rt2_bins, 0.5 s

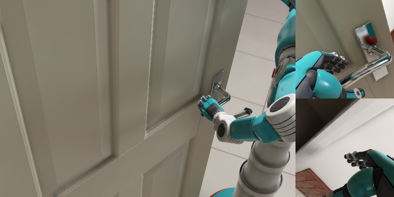R 409 -131 1165, 0 0 -100, 100 0 0, 63, tips 10 -8 81, 14 69 82, 3 70 83, -8 70 80, -19 69 68. L 212 186 1031, 8 -62 -78, -84 38 -39, 43, tips 10 -5 82, 14 -57 83, 3 -57 83, -8 -58 80, -18 -60 72. Camera 112 1072 2031, 21 -63 -75, -93 -37 4

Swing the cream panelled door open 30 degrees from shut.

0 128 128 128 128 128 128 0 128 128 128 128 128 128 128 128 128 128 128 128 128 128 128 80 153 147 128 128 128 80 128 128 128 128 128 128 128 128 128 128 128 128 128 128 128
